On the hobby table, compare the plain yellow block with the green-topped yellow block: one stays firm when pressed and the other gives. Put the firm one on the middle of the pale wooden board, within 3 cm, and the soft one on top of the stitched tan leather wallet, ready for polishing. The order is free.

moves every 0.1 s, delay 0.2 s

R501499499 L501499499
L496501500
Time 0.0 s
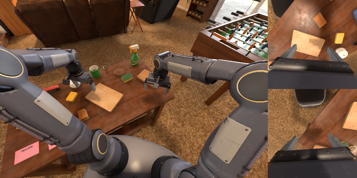C553 R533635346500600500404500529110e567542284 L425636354500600500404500529110e430536287

L490505502
L478511506500499500500
L466518509500498500500
L456522512500497500500
L451525514501498500477
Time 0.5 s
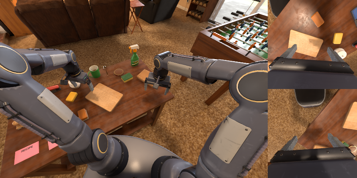C553 R533635346500600500404500529110e567542284 L419639356500600500404500528110e429537290

L449526514501498501500
L450525514501498501500
L450526514
L450528514500498500500
L454533513500498500500
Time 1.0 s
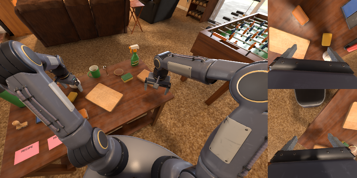C553 R533635346500600500404500529110e567542284 L394652363500600500403500524110e423546305

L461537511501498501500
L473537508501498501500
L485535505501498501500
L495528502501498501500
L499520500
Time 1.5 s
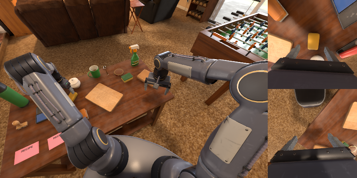C553 R533635346500600500404500529110e567542283 L374671369500600499402501521087e412564318

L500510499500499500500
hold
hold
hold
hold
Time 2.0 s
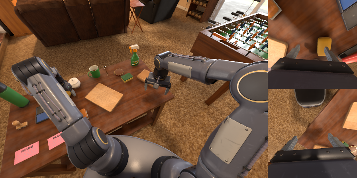C553 R533635346500600500404500529110e567542283 L373678370500600500402500519087e410570321

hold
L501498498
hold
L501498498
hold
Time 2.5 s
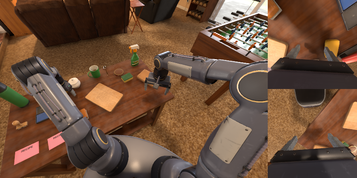C553 R533635346500600500404500529110e567542283 L373678370500600500402500519087e410569321

hold
L496498501501498500500
L489497504501496500500
L477497508500494500500
L467496512500494500500
L460497514500494500500
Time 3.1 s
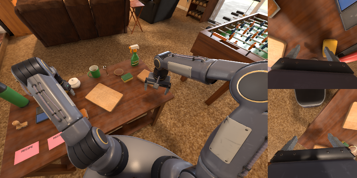C553 R533635346500600500404500529110e567542283 L370677371500600500401500516087e409570321

L461500514500494500500
L471512509500495501500
L484523504500497501500
L495525501
L499521500501499500500
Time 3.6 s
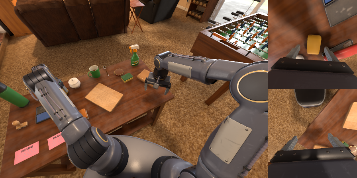C553 R533635346500600500404500529110e567542283 L353680377500600499400500506087e403587325

L501514500
L501509499
L501504499
hold
hold
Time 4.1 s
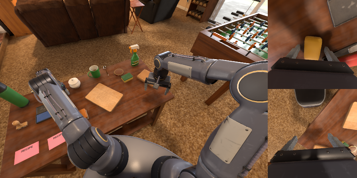C553 R533635346500600500404500529110e567542283 L352689378500600500400500505087e401595327

hold
L500498499500500500463
hold
hold
hold
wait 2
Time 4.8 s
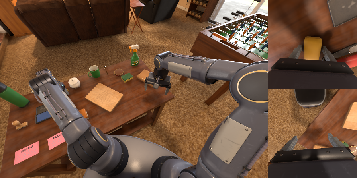C553 R533635346500600500404500529110e567542283 L352689378500600500400500505067e401596327

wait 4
L501491499
L501481499
L502465499
L506455497
L516450495
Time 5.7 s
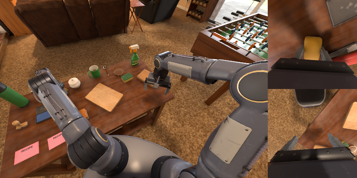C553 R533635346500600500404500529110e567542283 L352686378500600500400500505056e401593326

L528455491
L542469487
L552483485
L557494486
L559497489
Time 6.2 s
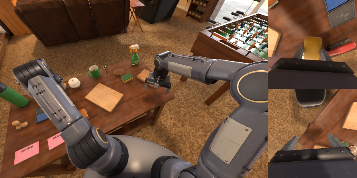C553 R533635346500600500404500529110e567542283 L362665375500600500400500505056e408571321

L560499492
L558499495
L559499498500500500500
L559498499
L560498500
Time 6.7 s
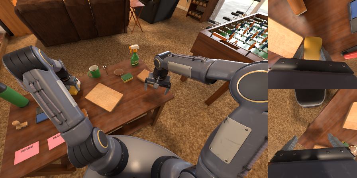C553 R533635346500600500404500529110e567542284 L392664370500600500400500505056e420555316

L560499500
L559501500
L557505499
L550516500
L542527500
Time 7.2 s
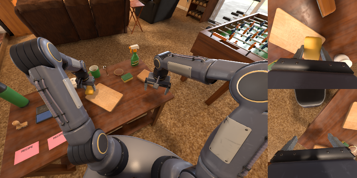C553 R533635346500600500404500529110e567542283 L422665370500600500400500505056e432549316

L526533499
L512531499
L504524499
L501515499
L500507499
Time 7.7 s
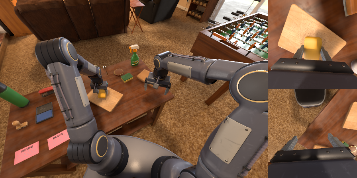C553 R533635346500600500404500529110e567542283 L439678370500600500400500505056e439554325

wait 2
L501498499
hold
L501501499
L500503499
L500505499
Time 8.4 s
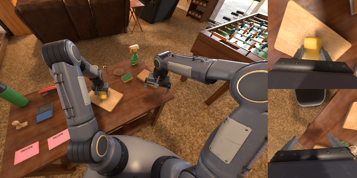C553 R533635346500600500404500529110e567542283 L440682370500600500400500505056e440557328

L501504499
L501505499
L501499499
hold
hold
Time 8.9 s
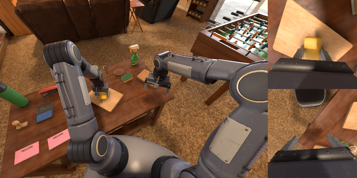C553 R533635346500600500404500529110e567542284 L440684371500600500400500505056e439558329

hold
hold
hold
L500499499500500500531
hold
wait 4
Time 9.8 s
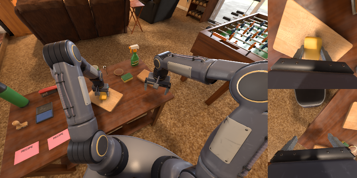C553 R533635346500600500404500529110e567542283 L440684370500600500400500505056e439558329

L501499499
hold
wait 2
L500493499
L501486499
L503474501
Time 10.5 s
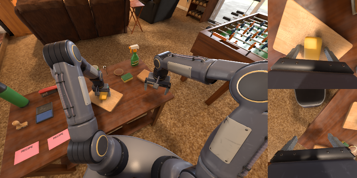C553 R533635346500600500404500529110e567542283 L440684370500600500400500505087e440558329

L506466505501502500500
L513464517503506499500
L521470527504511498509
L528481535505515497500
L532491539507517496500
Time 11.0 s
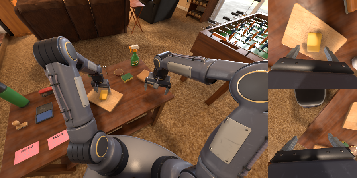C553 R533635346500600500404500529110e567542284 L442671374501600502400501508087e440551323

L534497541507518495500
L533498541507518496500
L533499542508518496500
L534499542508518496500
L534501540508517495500
